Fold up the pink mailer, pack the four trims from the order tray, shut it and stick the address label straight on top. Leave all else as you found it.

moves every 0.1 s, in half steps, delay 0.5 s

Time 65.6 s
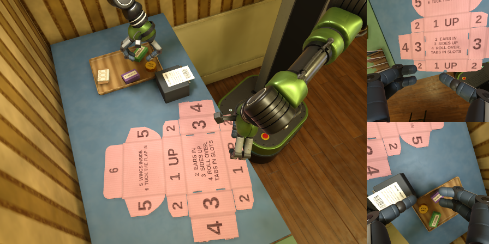C559 R454676422480596482402482510030t500476630i512523631m488523631e518605484 L528668333482597484493515599030t500524630i512477631m488477631e596598389

R518482471485538483500t500505498i500496499m500496499 L501498516516462513500t500495498i500504499m500504499
R518482473485538481500t500497503i500502502m500502502 L501498516518462514500t500503503i500498502m500498502
R518482473486536479500t500502500i500498500m500498500 L500498518518464514500
R518484473486534477500t500498502i500501501m500501501 L500498520518466514500
R517486477488528479500 L500498518516472511500t500502501
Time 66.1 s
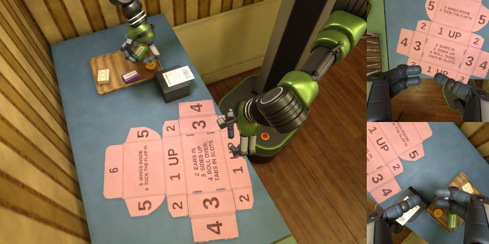C559 R456672416482596479408492538018t500482627i512518629m488518629e519606485 L528668335478597486465505593016t500516627i512483629m488483629e602603393

R513488484491522484500 L501498515515478509500
R508492491t500499501 L502498509509486506500
R505494497496506497500
L502498502
hold
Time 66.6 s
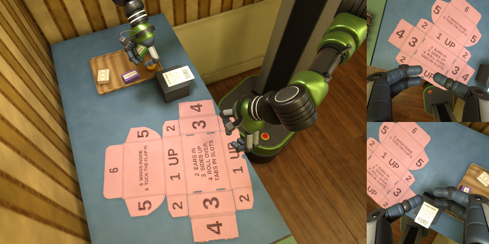C559 R459669409491596472423511562018t500482628i512517630m488517630e521607486 L527667338472596492440489580019t500518629i512482630m488482630e607607397

hold
hold
hold
R504498503 L504498503
hold
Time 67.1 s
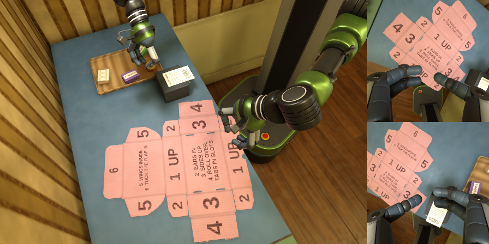C559 R461667407494595470428517568020t500481630i512518630m488518630e522608487 L527667340469595495435483574020t500519629i512482631m488482631e608608398

hold
R502498502
L502498502
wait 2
B501504497
B502510492
B503518487
B504525482
B506532476
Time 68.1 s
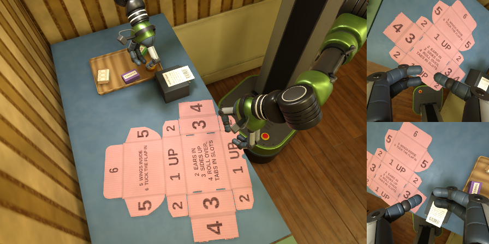C559 R461667407493595470428517568020t500481630i512518630m488518630e522608487 L527667340469595495435483574020t500519629i512482631m488482631e609608398

B508538471
B509544467
B510550463
L502498500 B512554459
B513558456
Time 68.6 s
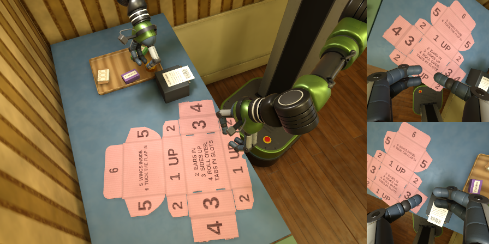C559 R462667407492595470432517572020t500481630i512518630m488518630e528608483 L525667336469595496439483577020t500519629i512482631m488482631e609608389

B513561454
B514563453
B514565451
R502498500 B514566450
B515566450
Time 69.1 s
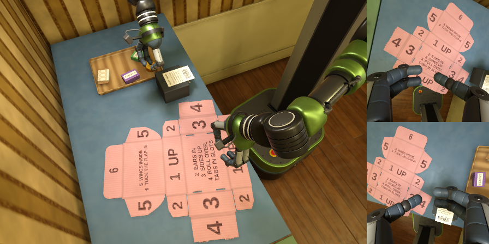C559 R467667405487595472445517582020t500481630i512518630m488518630e542608471 L517667325469595501452483586020t500519629i512482631m488482631e609608366

B515566451
B514564451
B513562453
B513559456
B512555459
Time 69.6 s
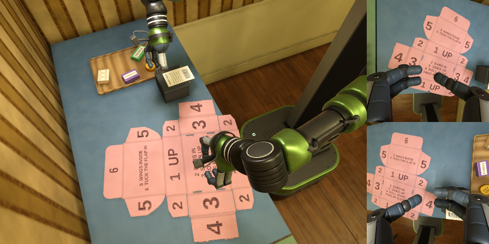C559 R471667402482595474459517590020t500481630i512518630m488518630e558608452 L507667314470595507468483593020t500519629i512482631m488482631e604608337

B511550462
B509545466
B508539470
B506533474
B505527480
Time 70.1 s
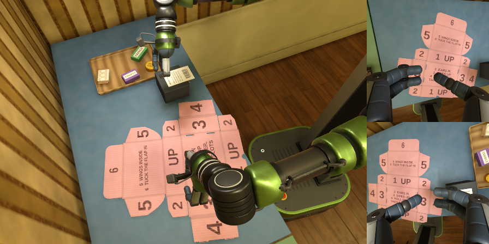C559 R475667398478595478476517596020t500481630i512518630m488518630e569608433 L495667305471595512484483597020t500519629i512482631m488482631e595608311

B504520485
B502512491
B501505496
hold
hold
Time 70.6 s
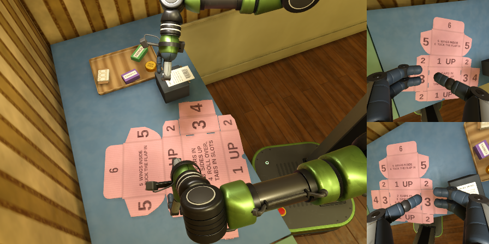C559 R477667395476595481486516598020t500481630i512518630m488518630e574608420 L487667301473595515495483598020t500519629i512482631m488482631e587608297

hold
hold
hold
hold
R502504498 L502504498
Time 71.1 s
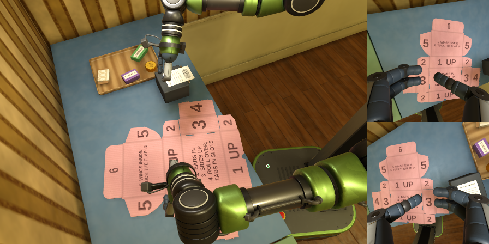C559 R477667396476595481488517598020t500481630i512518630m488518630e575608418 L485667301473595515497483599020t500519629i512482631m488482631e585608294

R502514500e496512501 L502512500e496512499
R504526503e496528501 L504526503e496528499
R504540503e496542501 L504540503e496542499
R502550500e494546501 L502552500e494546499
R502562498e494548501 L502562500e494546499
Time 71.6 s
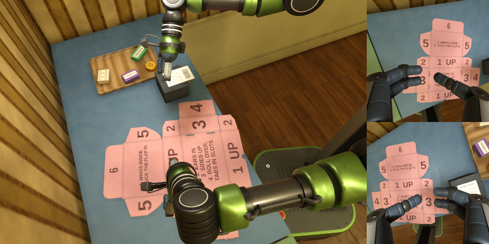C559 R477668395476595481488517598020t500481630i512518630m488518630e575608418 L485667301473595515497483598020t500519629i512482631m488482631e585608294

R502558498e494548501 L502558498e494548499
R502552500e494548501 L502552500e494548499
R502548500e494548501 L502548500e494548499
R502548500e494548501 L502548500e494548499
R502550500e494548501 L502550500e494548499
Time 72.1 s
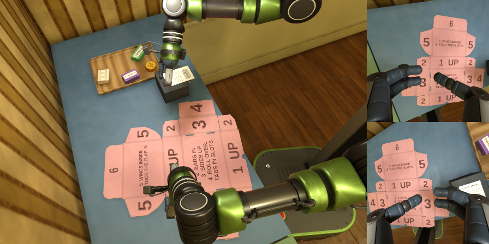C559 R477677396476595481488517598020t500481630i512518630m488518630e575617418 L485677301473595515497483599020t500519629i512482631m488482631e585617294

R502548500e496548499 L502546500e496548499
R502548500e496548499 L502548500e496548499
R502548500e496548499 L502548500e496548499
R502548500e496548499 L502550500e494548499
R502548500e496548499 L502548500e496548499
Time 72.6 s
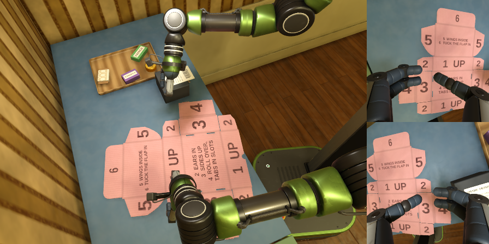C559 R477689395476595481488517598020t500481630i512518630m488518630e575628418 L485689301473595515497483599020t500519629i512482631m488482631e585628294

R502548500e496548499 L502548500e496548499
R502548500e496548499 L502548500e496548499
R502546500e496548499 L502546500e496548499
R502546500e496548499 L502546500e496548499
R502544500e496548499 L502544500e496548499
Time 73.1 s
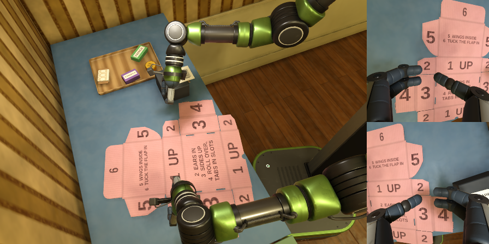C559 R477700396476595481488517598020t500481630i512518630m488518630e575639418 L485700301473595515497483599020t500519629i512482631m488482631e585639294

R502540500e498548500 L502540498e496548499
R502528500e498540500 L502528498e496540499
hold
L502504500
hold
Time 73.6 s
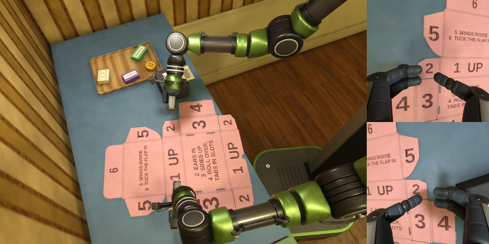C559 R477711396476595481488517598020t500481630i512518630m488518630e575650418 L485711301473595515497483599020t500519629i512482631m488482631e585651294

hold
R505524487500498500500 L507524497500498500500
R505546474500496500500 L512548492
R507558467 L514560491500496500500
R506554471500496500500 L512556492
R506546481 L507546495
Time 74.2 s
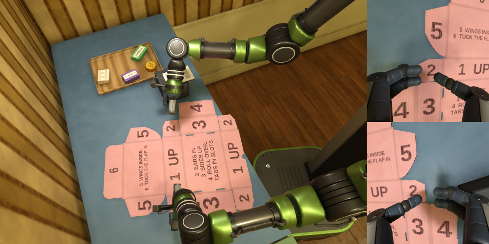C559 R477715396476595481488517598020t500481630i512518630m488518630e575656418 L485715301473595515497483599020t500519629i512482631m488482631e585656294

R504536491 L504536499
R503522496 L502520500
hold
hold
hold
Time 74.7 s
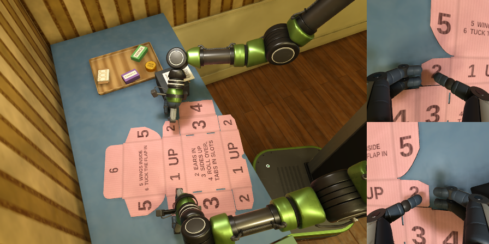C559 R478725390476595480486517598020t500481630i512518630m488518630e573654416 L487725300473595515495483598020t500519629i512482631m488482631e585656294

R503500496m500501502 L503500507
R504500491 L502500511m500499502
R503498484 L501500516
R504498482m500501502 L500498518
R505494487m500501502 L501494515
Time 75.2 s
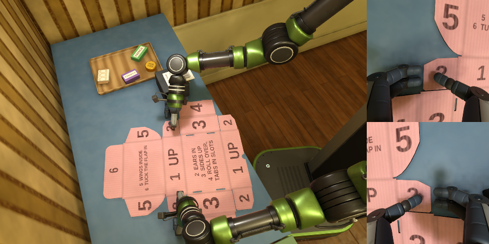C559 R478728390476595480485516598020t500481630i512518630m488517629e572654416 L487728300473595515495483598020t500519629i512482631m488483629e584655294

R503490495 L500490508
R503484496 L501484504
R503478496m500497499 L501478504m500504499
R504470493m500496498 L502470509
R504464489m500495498 L502462513m500505498
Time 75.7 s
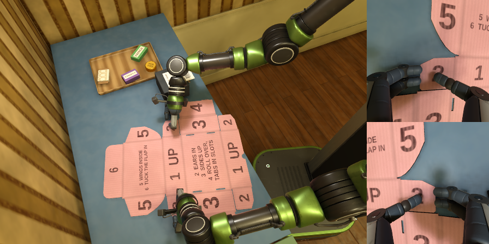C559 R478728387476595481485516598021t500481630i512518630m488520632e572654415 L487728302473595514495484598021t500519629i512482631m488479631e585656295

R505458483494498499500m500494497 L502458521506500501500m500506498
R505456474488498498500m500493496 L501456527512502500500m500507497
R507458467480496498500m500491496 L499458535520504502500m500509496
R508462461476494497500m500489496 L498460542524506503500m500511496
R509468453474492497500m500488496 L498466549526508503500m500512496
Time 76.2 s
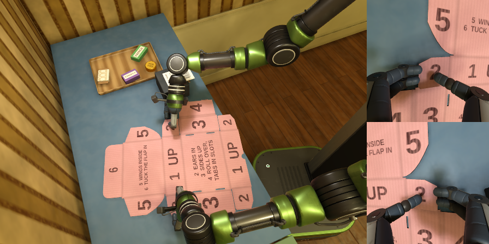C559 R478723386476595480485516598022t500481630i512518630m488523633e574655415 L487723303473595515495483598022t500519629i512482631m488478633e586657295

R511476447474494497500m500489498 L499474555524506501500m500511498
R511484443480496498500m500493500 L499484557520506500500m500507500
R511490443484496499500m500498502 L499490559516504501500m500502502
R511496443m500502504 L499496559m500499503
R511502445m500504504 L499502557m500496504
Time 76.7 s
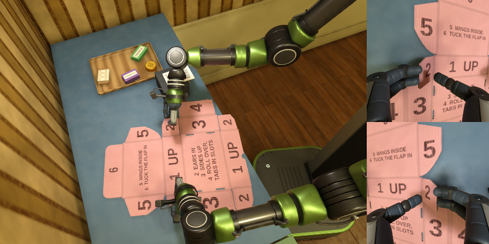C559 R479713380478592468482529594020t500481630i512518630m488518628e573655415 L486713310472592527498471596020t500519629i512482631m488482628e586656295

R511508447498500500500m500506504 L499508555m500495504
R508516451m500507504 L498514549502500500500m500494503
R507528463m500507504 L499528536m500493503
R503540474m500506503 L499540526m500493502
R504542480m500505502 L498544520
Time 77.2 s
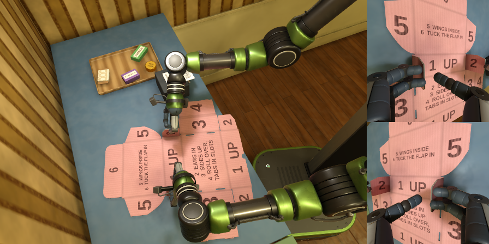C559 R480711366481588457480539590017t500481630i512518630m488511628e573655412 L485711323472588538501461592017t500519629i512482631m488489629e585656298

R504540482m500503501 L498540518m500496501
R503536484m500502500 L501534516
R504532489 L501530515
Lm500499500
R502502500502500500500m500501499 L502502500498500500500
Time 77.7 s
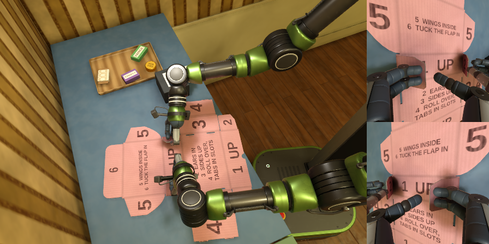C559 R481718359481588457480539590020t500481630i512518630m488519632e572654409 L484718331473588538501460592020t500519629i512482631m488481631e584656300

R499472516512504502500m500500499 L504472482486496499500m500501500
R497444534526508503500 L505446464474492497500m500501500
R497422558534510505500 L507424442466490497500
R499418575536510503500m500499500 L515418425466490497500m500501499
R526440585526508503500 L542440423474492497500
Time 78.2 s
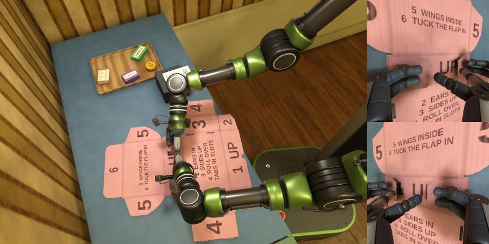C559 R481723357481588457480539590021t500481630i512518630m488520631e570653408 L484723333473588538501461592021t500519629i512482631m488480631e582655301

R557468585514504501500 L573470429m500501499
R586496578505500495500m500499500 L601496443495500493500m500501500
R602508571502500488500 L616508452500500488500
R612522561502500480500 L621522465502500482500
R614532551503500474500 L623532476503500476500
